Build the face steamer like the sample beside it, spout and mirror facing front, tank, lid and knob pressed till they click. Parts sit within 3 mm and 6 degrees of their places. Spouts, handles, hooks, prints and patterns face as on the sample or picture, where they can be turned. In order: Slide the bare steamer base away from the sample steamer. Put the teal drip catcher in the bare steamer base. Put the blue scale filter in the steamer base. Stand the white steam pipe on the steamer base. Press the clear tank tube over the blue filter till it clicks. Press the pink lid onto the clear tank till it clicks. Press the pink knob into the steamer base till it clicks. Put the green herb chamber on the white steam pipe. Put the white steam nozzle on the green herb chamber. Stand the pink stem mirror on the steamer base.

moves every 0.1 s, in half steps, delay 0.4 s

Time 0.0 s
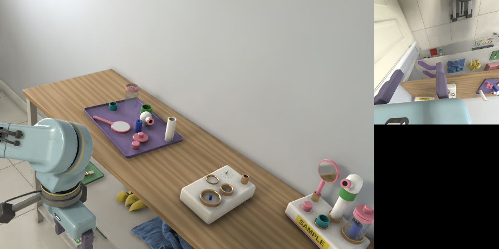C532 R466645368500600500426499567072e386608371

hold
R500498500
R500490500e500490500
R500482500e500480500
R500474500e500472500
R500466500e500466500
R500456500e500460500
R500450500e503458500
R500450500e503458500
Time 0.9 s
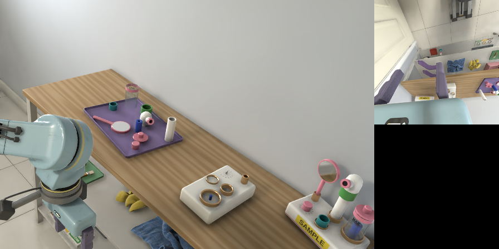C532 R466642368500600500426499567072e386605371

R500456500e501458499
R500458500e500458500
R500458500e500458500
R500458500e500460500
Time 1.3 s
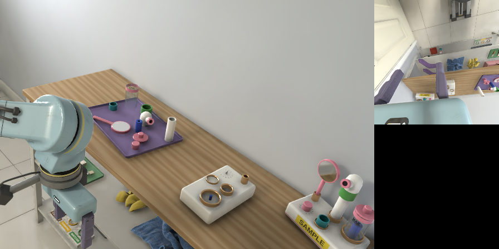C532 R466632368500600500426500567072e386596371

R500462500e500460500
R500464500e500460500
R500460500e500460500
R500460500e500460500
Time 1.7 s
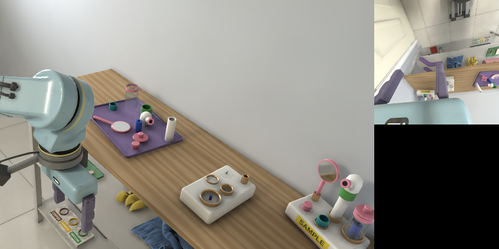C532 R466622368500600500426499567072e386586371

R500460500e500460500
R500462500e500460500
R500462500e500460500
R500460500e500460500
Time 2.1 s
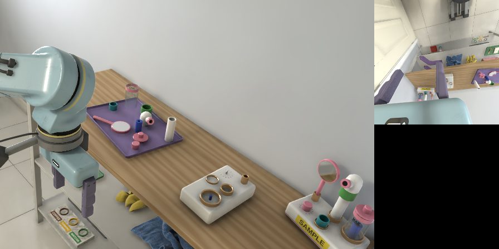C532 R466614368500600500426499567072e386580371

R500462500e500460500
R500460500e500460500
R500460500e500460500
R500460500e500460500
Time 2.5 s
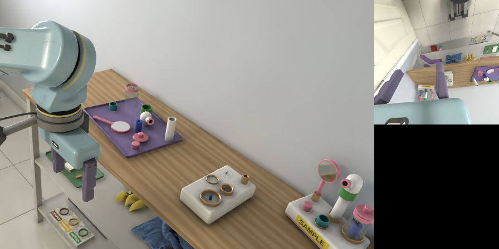C532 R466606368500600500426500567072e386571371

R500460500e500460500
R500460500e500460500
R500460500e500460500
R500462500e500460500
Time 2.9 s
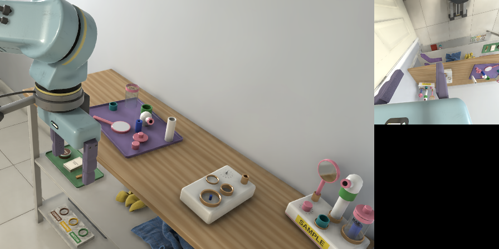C532 R466597368500600500426499567072e386562371

R500462500e500460500
R500464500e500458500
R500472500e497458500
R500482500e497472500
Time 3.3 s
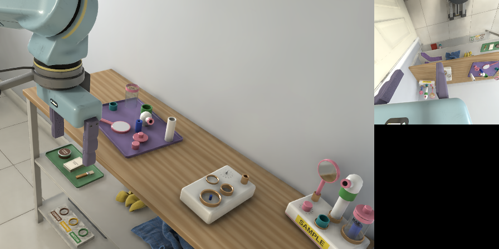C532 R466588368500600500426500567072e386553371

R500490500e500488500
hold
hold
hold
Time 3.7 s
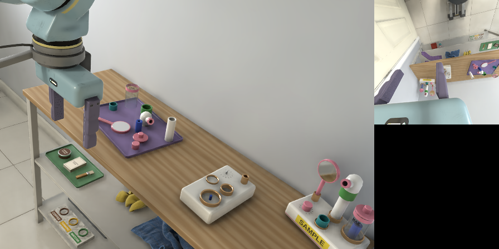C532 R466580368500600500426499567072e385543371

B504500500
B515500500
B530500500
B543499500
B551499499
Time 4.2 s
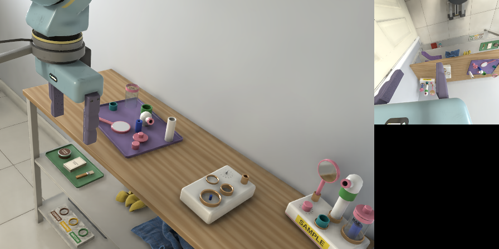C532 R466579368500600500426499567072e386542372

B555500499
B556500500
B552500500
B543499500
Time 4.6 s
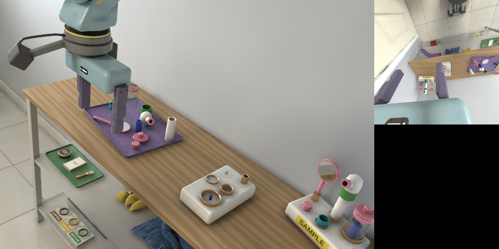C532 R476579378500600500426499567072e394542380

B531499499
B517500500
hold
hold
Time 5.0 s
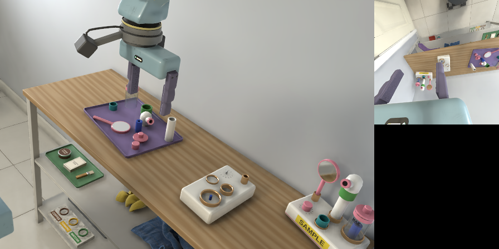C532 R492579396499600500426499567072e410542397

hold
hold
hold
hold
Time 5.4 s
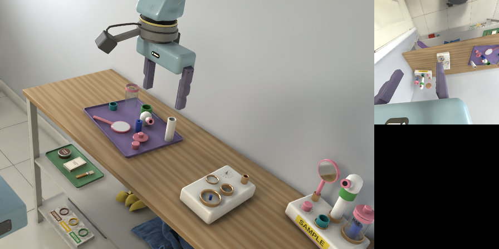C532 R496579400500600500426499567072e416542404

R514508514500498500465
R530520529500496500500
R546542542500486500500
R553562549500474500500
R552570552500468500500
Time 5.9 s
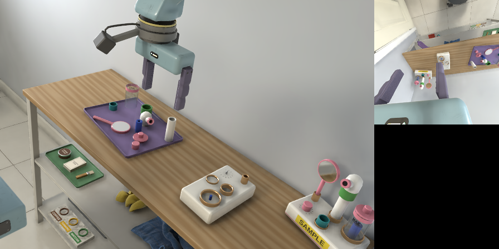C532 R496579400500600500426500567072e417543404

R551572551500464500500
R550570549499462499500
R550570549500464500500
R550570549500464500500
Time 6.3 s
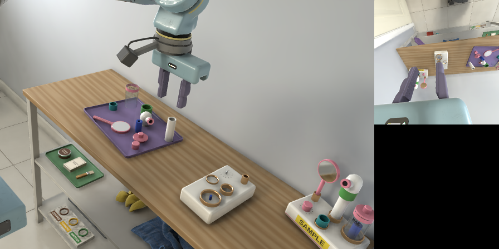C532 R507590410499600500417499556037e427546404

R550570546501464499500
R550570546501462499500
R551570548499462499500
R550570549499464499500
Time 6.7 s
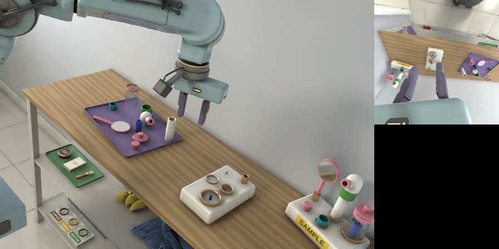C532 R516604420499600500406499534037e436551404

R548572551500464500500e562552510
R550572546500462500500
R550572546500462500500
R547572546501464499500
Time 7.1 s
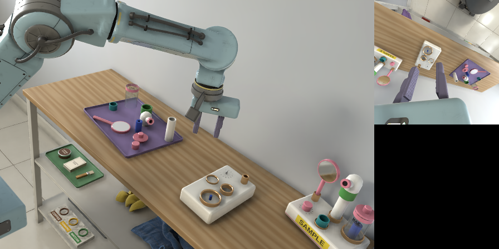C532 R529621432499600500400499502037e453562407

R544574544501464499500
R541580541499464499500
R537582539499464499500
R535588533500464500500
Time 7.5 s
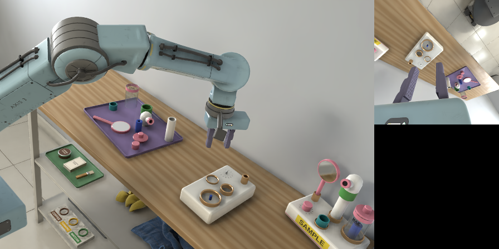C532 R539637443499600500403499474037e467575412

R530592526500466500500
R524598522500476500500
R517598517501486499500
R510580510
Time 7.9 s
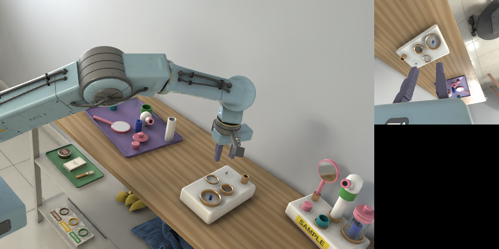C532 R548655451500600500414500448037e477591418

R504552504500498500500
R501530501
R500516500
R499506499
